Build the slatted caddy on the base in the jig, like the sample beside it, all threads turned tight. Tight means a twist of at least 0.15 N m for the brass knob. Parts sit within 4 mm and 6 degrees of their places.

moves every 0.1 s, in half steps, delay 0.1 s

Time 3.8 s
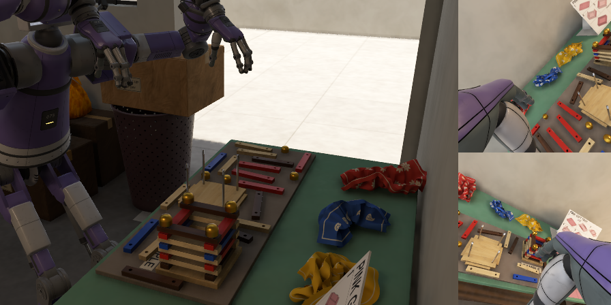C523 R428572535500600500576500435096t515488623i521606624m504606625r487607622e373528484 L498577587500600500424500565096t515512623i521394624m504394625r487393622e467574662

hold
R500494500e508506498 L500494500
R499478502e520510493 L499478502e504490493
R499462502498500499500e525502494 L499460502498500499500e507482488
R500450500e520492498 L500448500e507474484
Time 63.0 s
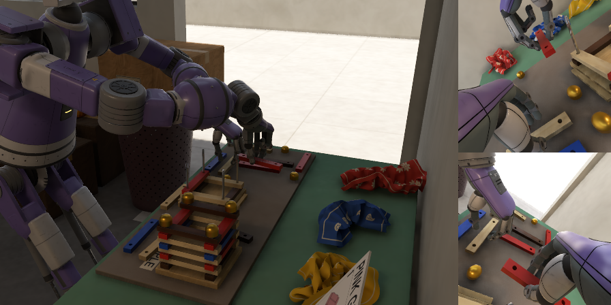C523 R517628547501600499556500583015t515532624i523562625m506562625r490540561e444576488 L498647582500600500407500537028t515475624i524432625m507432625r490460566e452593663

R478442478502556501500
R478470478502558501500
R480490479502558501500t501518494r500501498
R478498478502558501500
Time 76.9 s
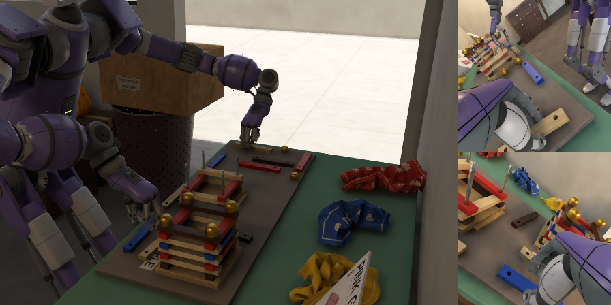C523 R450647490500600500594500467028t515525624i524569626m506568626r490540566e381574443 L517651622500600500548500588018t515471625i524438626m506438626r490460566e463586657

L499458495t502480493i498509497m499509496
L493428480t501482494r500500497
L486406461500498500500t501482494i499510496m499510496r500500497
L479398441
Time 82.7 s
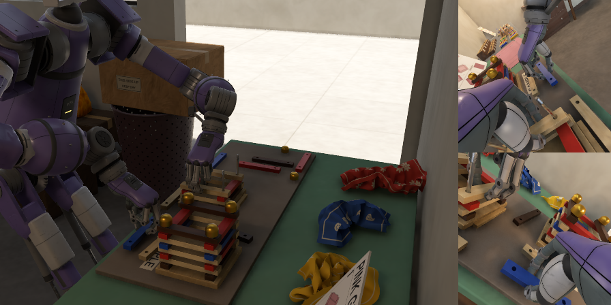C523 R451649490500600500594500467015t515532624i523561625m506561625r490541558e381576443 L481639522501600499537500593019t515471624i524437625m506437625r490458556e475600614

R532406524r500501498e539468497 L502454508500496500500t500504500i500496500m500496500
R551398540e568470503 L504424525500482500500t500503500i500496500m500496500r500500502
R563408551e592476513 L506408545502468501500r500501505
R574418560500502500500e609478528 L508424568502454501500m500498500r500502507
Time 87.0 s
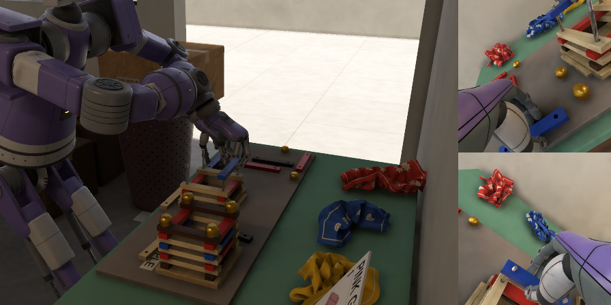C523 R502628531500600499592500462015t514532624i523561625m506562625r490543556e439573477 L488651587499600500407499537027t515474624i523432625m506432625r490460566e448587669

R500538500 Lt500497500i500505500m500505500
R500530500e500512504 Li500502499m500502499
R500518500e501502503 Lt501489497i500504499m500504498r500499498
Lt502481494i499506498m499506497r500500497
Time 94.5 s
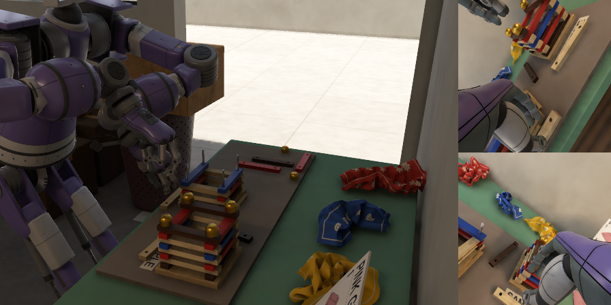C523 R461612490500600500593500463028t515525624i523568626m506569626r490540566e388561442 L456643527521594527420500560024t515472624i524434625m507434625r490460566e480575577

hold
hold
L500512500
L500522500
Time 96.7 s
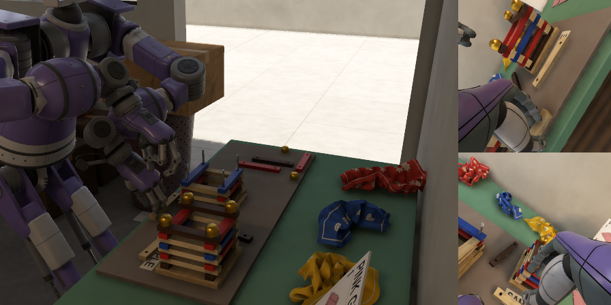C523 R461612490500600500593500463028t515525624i523568626m506569626r490540566e388561442 L451649512521594528420500559023t515472624i523435625m507434625r490460566e471582566

L492502479
L494504490
hold
hold
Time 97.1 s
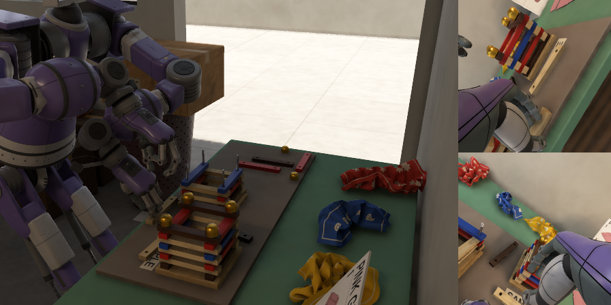C523 R461612490500600500593500463028t515525624i523568626m506569626r490540566e388561442 L449648509521594527420501560024t515472624i524433626m507434625r490460566e469582563

hold
Li502497500
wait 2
R520500491500498500500 L503486502498498503500t500502500i501496500m500498500e507504511
R537500485 L507470504493494508500e512514526
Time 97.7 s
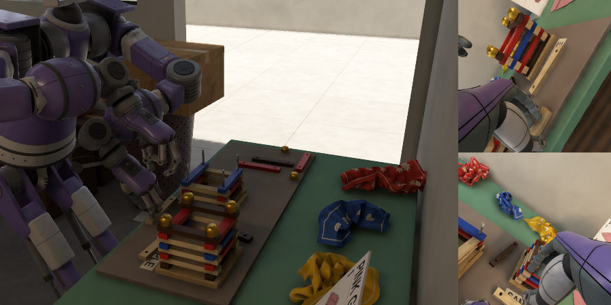C523 R462612490500600500593500463028t515525624i523568626m506569626r490540566e388561442 L449648509521594527420500560025t515472624i525432626m507434625r490460566e469582563

R545500483 L517474510483484513500i499500500e519534551
R541500485 L526488518474474517500i499502500e524532565
R525500489 L531496523468470518500e526522569
L530500520466470517500i499502500e523516567
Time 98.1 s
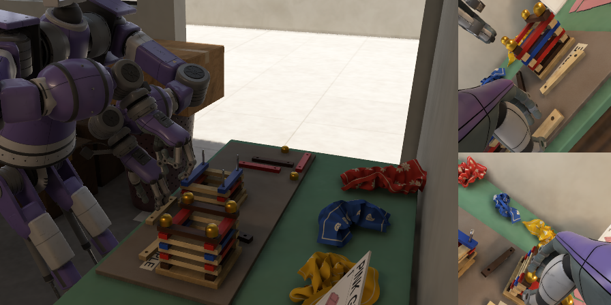C523 R470612486500600500593500463028t515525624i523568626m506569626r490540566e391561442 L453644511508599515412500548028t515474624i524430626m507432625r490460566e473587573

L520512514475478511500
L509520508487490506500
L502516504496496502500
L502506501
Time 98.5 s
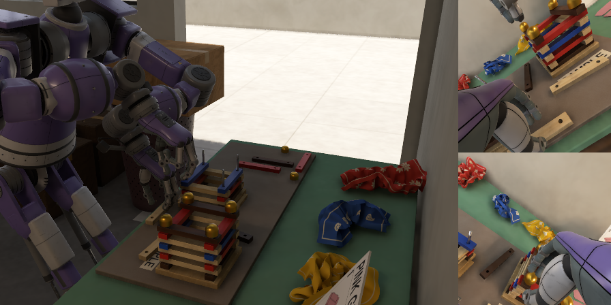C523 R471612486500600500593500463028t515525624i523568626m506569626r490540566e392561443 L456646513500600500407500536027t515474624i524432626m507432625r490460566e476591584

hold
hold
L498512499
L499522497
L499522497
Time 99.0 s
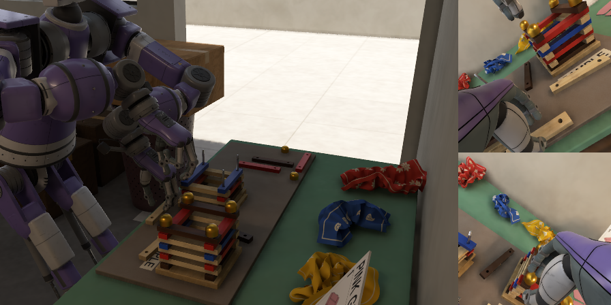C523 R471612486500600500593500463028t515525624i523568626m506569626r490540566e392561443 L456648513500600500407500536027t515474624i524432626m507432625r490460566e475592584

L500516500
L500510500
hold
hold
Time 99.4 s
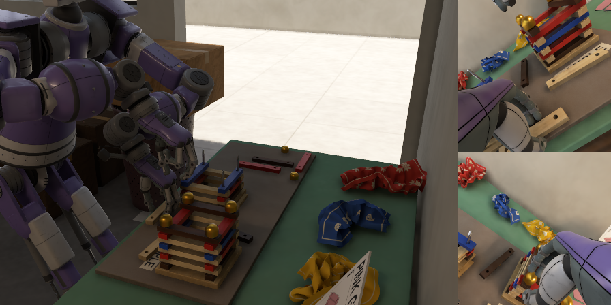C523 R471612486500600500593500463028t515525624i523568626m506569626r490540566e392561443 L456651513500600500407500536027t515474624i524432626m507432625r490460566e474594584

hold
Lt500496500i500506500m500505500
L500502500
Lt500496500i500506500m500506500
Lt500496501i500505500m500505500
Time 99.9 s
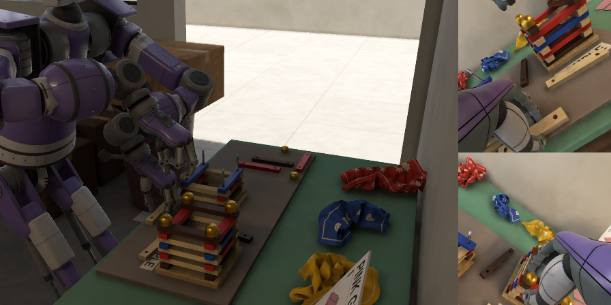C523 R471612486500600500593500463028t515525624i523568626m506569626r490540566e392561443 L456652513500600500407500536020t515471624i524437626m507436626r490460566e474594584

Lt500499500
L499498502t501494498i499505498m499503498r500500499
L499482502t501486495i499507497m499506497r500500497
L500460500t502479493i499509496m499508496e510480494
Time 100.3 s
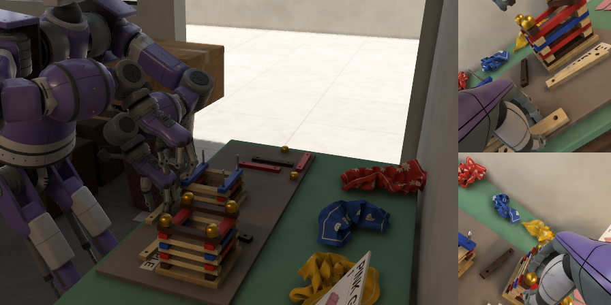C523 R471612486500600500593500463028t515525624i523568626m506569626r490540566e392561443 L456651513500600500407500536017t515471624i524439626m506439625r490460565e474594584

L501428498i499509497r500500497e517464491
L503398499500502500500i498510497m500509496r500500497e521452492
L509386508500512500500e528442507
L519390518500524500500r500500497e535436530
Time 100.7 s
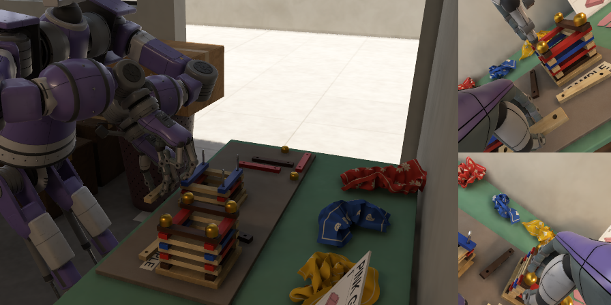C523 R471612486500600500593500463028t515525624i523568626m506569626r490540566e392561443 L456634513500600500407500537015t515469624i524440625m507439625r490460561e478587583

L530414527500538500500
L539442537500550500500r500499497
L543470542500556500500
L543490542500556500500
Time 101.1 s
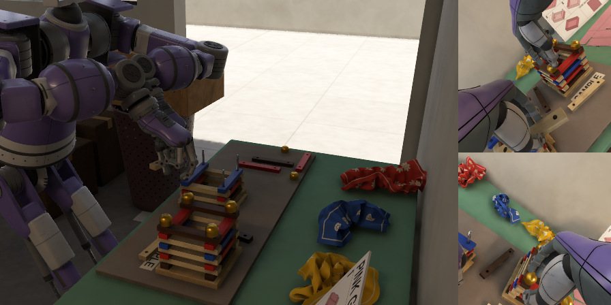C523 R471612486500600500593500463028t515525624i523568626m506569626r490540566e392561443 L464617521500600500426500568015t515469624i523440625m507439625r490459558e486573602

L544498540500556500500r500499498
L544500540500556500500e498472606
L542502539500556500500
L543502542502558501500
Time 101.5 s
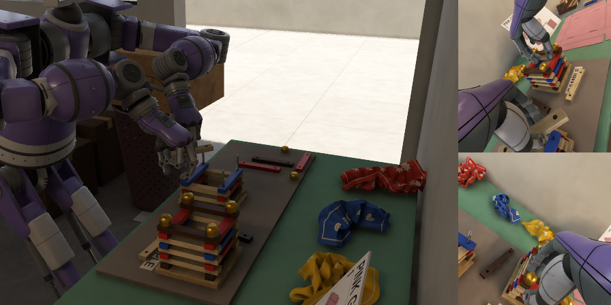C523 R471612486500600500593500463028t515525624i523568626m506569626r490540566e392561443 L473617529500600500461500592015t515469624i523440625m507439625r490458556e486568624

L544500540502558501500
L544500540500558500500
L545500541498558499500
L544500540499556502500
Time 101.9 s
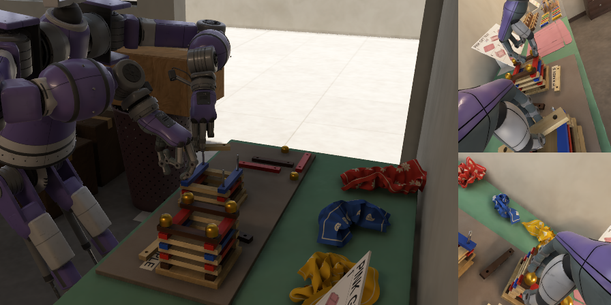C523 R471612486500600500593500463028t515525624i523568626m506569626r490540566e392561443 L481617537500600500497500600015t515469624i523440625m507439625r490458556e484564634

L540500538500554500500
L534502532500548500500
L521512519500532500500
L510520511500518500500
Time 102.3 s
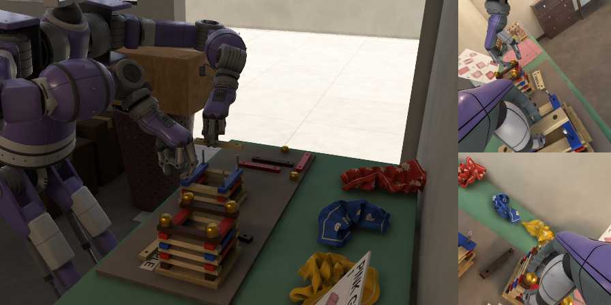C523 R471612486500600500593500463028t515525624i523568626m506569626r490540566e392561443 L490618545500600499534501594015t515469624i523440625m507439625r490458556e482566638

L502518504
hold
L500500500
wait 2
L498504499
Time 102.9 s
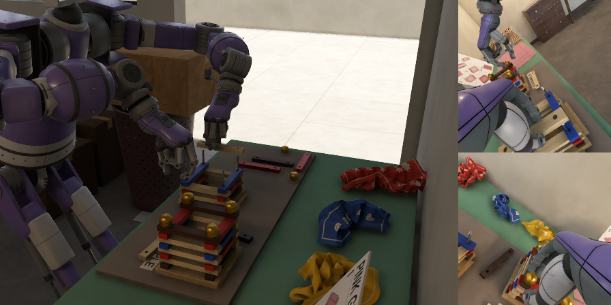C523 R471612486500600500593500463028t515525624i523568626m506569626r490540566e392561443 L490620545500600500537500593015t515469624i523440625m507439625r490458556e482567637

L498506499501498498500
L498508499
L500510500
L500512500
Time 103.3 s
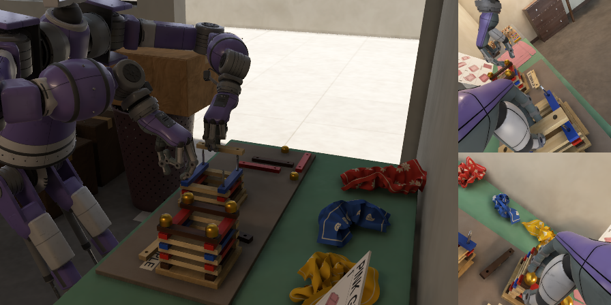C523 R471612486500600500593500463028t515525624i523568626m506569626r490540566e392561443 L490621545501600500536500593015t515469624i523440625m507439625r490458556e482567637

L500512500
L500512500
L500512500
L500510500e500498500
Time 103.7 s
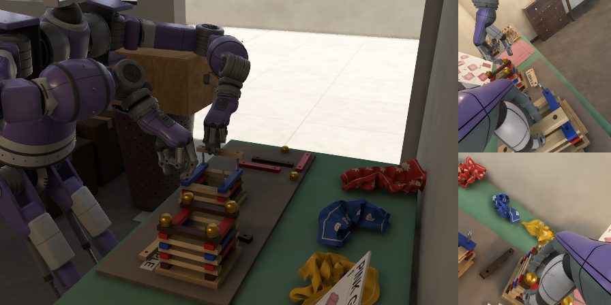C523 R471612486500600500593500463028t515525624i523568626m506569626r490540566e392561443 L490623545501600500536500593015t515469624i523440625m507439625r490458556e482568637

L500510500e501498498
L500510500e499500502
L498512499
hold
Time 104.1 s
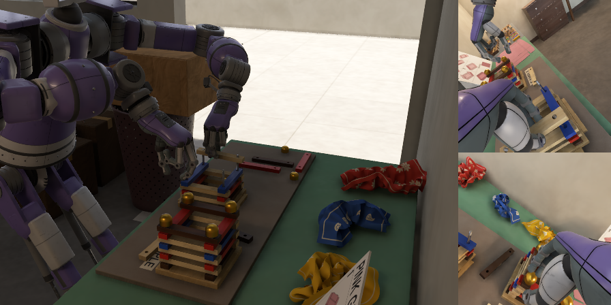C523 R471612486500600500593500463028t515525624i523568626m506569626r490540566e392561443 L490626545501600500536500593015t515469624i523440625m507439625r490458556e482569637

L500504500
hold
hold
L500518500
L500534500
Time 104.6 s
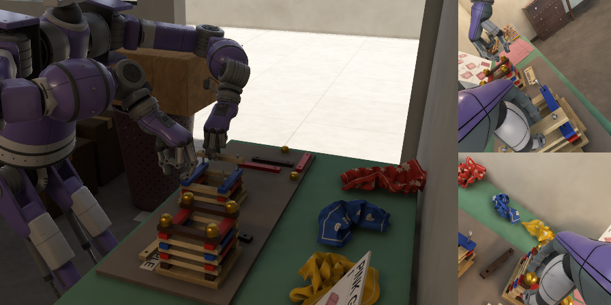C523 R471612486500600500593500463028t515525624i523568626m506569626r490540566e392561443 L490627545501600500536500593015t515469624i523440625m507439625r490458556e482569637

L500534500
L500520500
L500510500
hold
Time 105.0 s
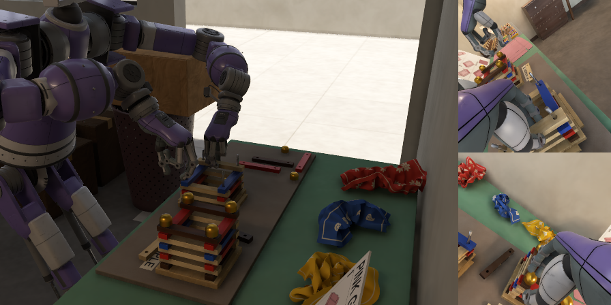C523 R471612486500600500593500463028t515525624i523568626m506569626r490540566e392561443 L490633545501600500536500593015t515469624i523440625m507439625r490458556e482572636

hold
hold
R478514494500506500500t500495500i500505500m500505500 Lt502490497i499505498m499504498
R455532489500512500500t500492500i500508500m500508500 L500498500t500499500i500501500m500501500
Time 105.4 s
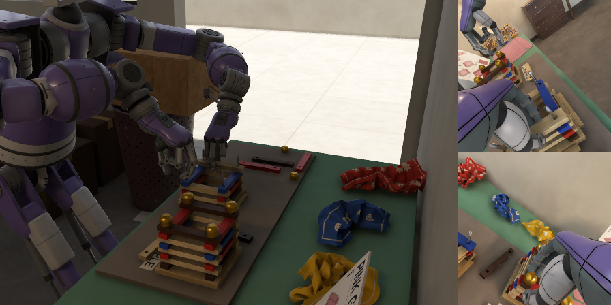C523 R470612486500600500593500463028t515525624i523568626m506569626r490540566e392561443 L490633545501600500536500593015t515469624i523440625m507439625r490458556e482572636

R449568488500512500500 Lt500501500i500499500m500499500
R457602491500510500500 L498496499t500501500i500498500m500498500
R475620495500506500500e490544506 L500480500t500502500i500498500m500498500
R492618498e507544509 L504464505t500502500i500497500m500497500
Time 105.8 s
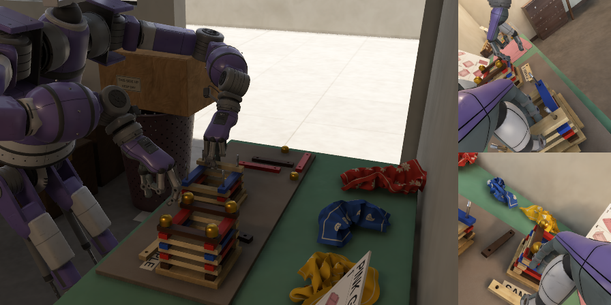C523 R461629483500600500589500455043t515518624i523576626m506576626r490540566e385567442 L490632545501600500536500593019t515472624i524438626m507437625r490458556e482572636

R500592500e513536510 L515464518t500504500i500494500m500495500r500501504
R500562500 L529474538t500502500r500501505
R500530500 L549486562r500501505
R500510500 L565498583i500499500r500501506
